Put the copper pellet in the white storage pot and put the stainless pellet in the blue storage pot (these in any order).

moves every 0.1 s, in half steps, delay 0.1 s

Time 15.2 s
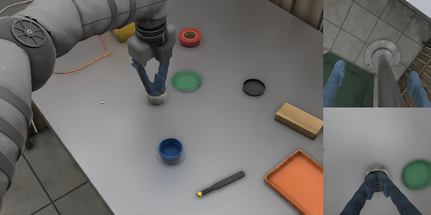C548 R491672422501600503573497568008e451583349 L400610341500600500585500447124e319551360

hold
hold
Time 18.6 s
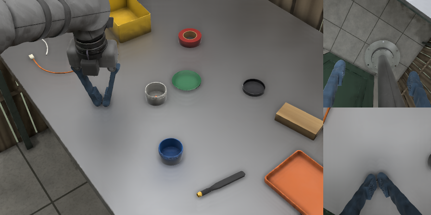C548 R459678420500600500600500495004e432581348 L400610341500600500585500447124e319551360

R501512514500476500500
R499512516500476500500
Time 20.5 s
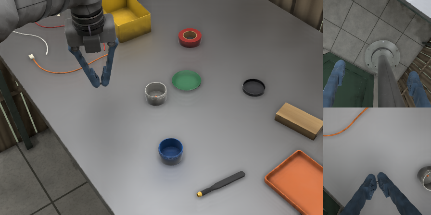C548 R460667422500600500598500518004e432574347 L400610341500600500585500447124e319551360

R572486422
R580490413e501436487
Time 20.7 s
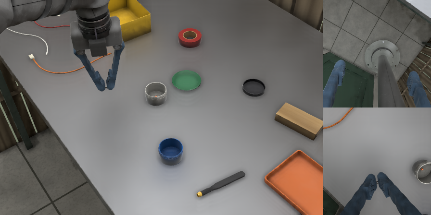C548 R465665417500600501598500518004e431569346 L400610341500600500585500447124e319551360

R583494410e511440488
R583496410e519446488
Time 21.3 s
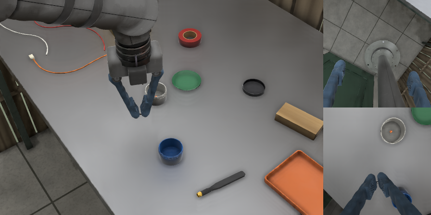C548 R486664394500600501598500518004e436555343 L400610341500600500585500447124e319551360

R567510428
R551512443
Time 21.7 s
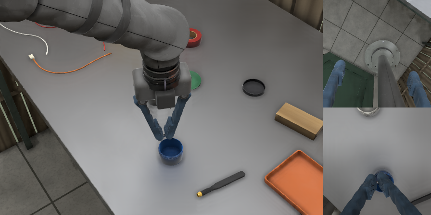C548 R497666382500600500598500518004e442552343 L400610341500600500585500447124e319551360

hold
hold
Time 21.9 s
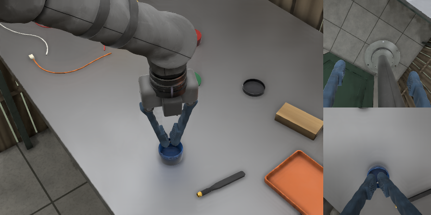C548 R499667380500600500598500518004e443552343 L400610341500600500585500447124e319551360

hold
hold
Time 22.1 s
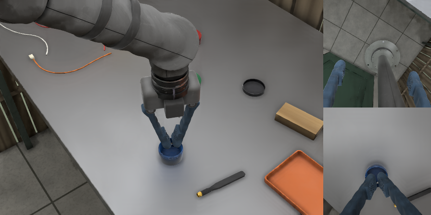C548 R499667380500600500598500518004e443552343 L400610341500600500585500447124e319551360

R497514500
R497526500
R497532500
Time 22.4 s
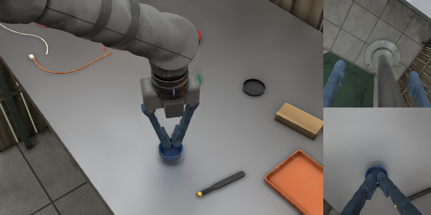C548 R499668379500600500598500518004e443554343 L400610341500600500585500447124e319551360

R499528499500500500503
hold
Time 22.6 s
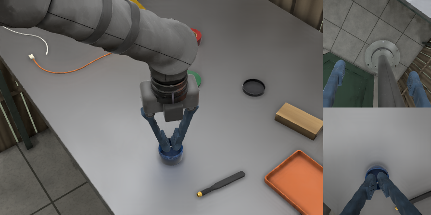C548 R499671379500600500598500518004e443555344 L400610341500600500585500447124e319551360

hold
R500502500
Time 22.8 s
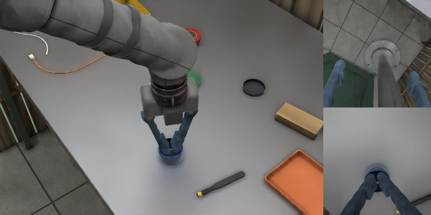C548 R499672379500600500598500518008e443556344 L400610341500600500585500447124e319551360

hold
hold
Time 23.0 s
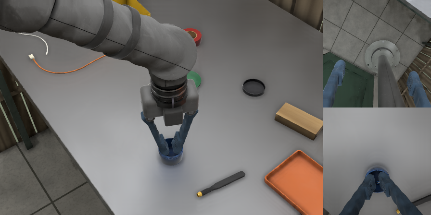C548 R499672379500600500598500518008e443556344 L400610341500600500585500447124e319551360

hold
hold
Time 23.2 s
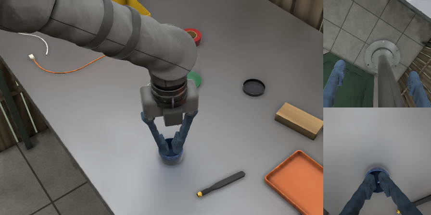C548 R499672379500600500598500518008e443556344 L400610341500600500585500447124e319551360

R500474500e500478492
R500444497500500500540
R497410492500500500540
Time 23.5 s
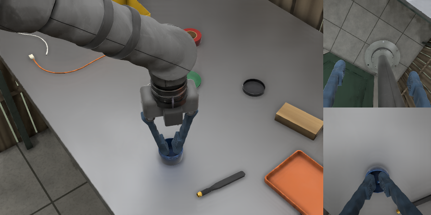C548 R499671379500600500598500518008e443553343 L400610341500600500585500447124e319551360

R493396483500500500540
R490396475499500501540e471432463
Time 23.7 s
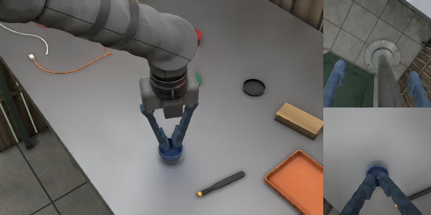C548 R499663379500600500598500518012e440548340 L400610341500600500585500447124e319551360

R488408471499500501539e474436463
R488430471e480448469
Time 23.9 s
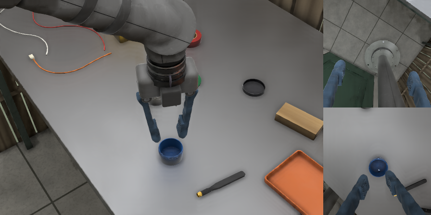C548 R498653376500600501598500518048e438542337 L400610341500600500585500447124e319551360

R489450477e482464476
R493472483e489480485
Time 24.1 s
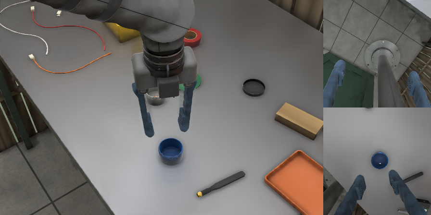C548 R497647374500600501598500518060e436538335 L400610341500600500585500447124e319551360

Re495492493
hold
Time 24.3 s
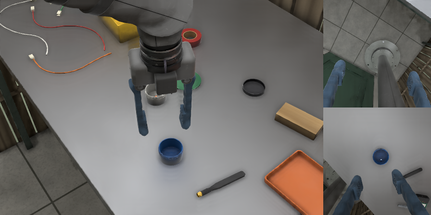C548 R496645373500600500598500518061e436537334 L400610341500600500585500447124e319551360

hold
hold
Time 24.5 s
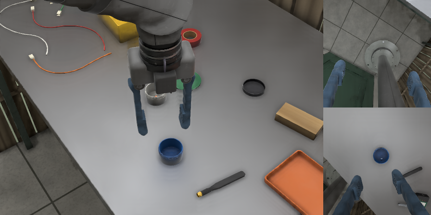C548 R496645372500600500598500518061e436537334 L400610341500600500585500447124e319551360

hold
hold
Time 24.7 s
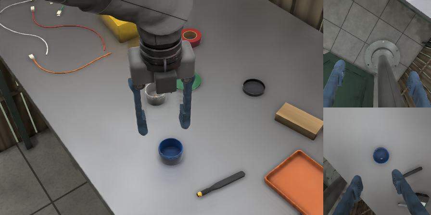C548 R496645372500600500598500518061e436537334 L400610341500600500585500447124e319551360

hold
hold
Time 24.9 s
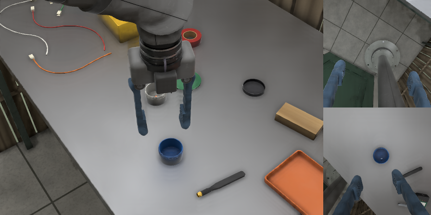C548 R496645372500600500598500518061e436537334 L400610341500600500585500447124e319551360

hold
hold
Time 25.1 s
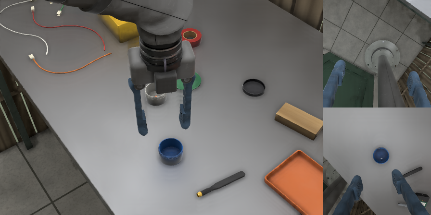C548 R496645372500600500598500518061e436537334 L400610341500600500585500447124e319551360

done
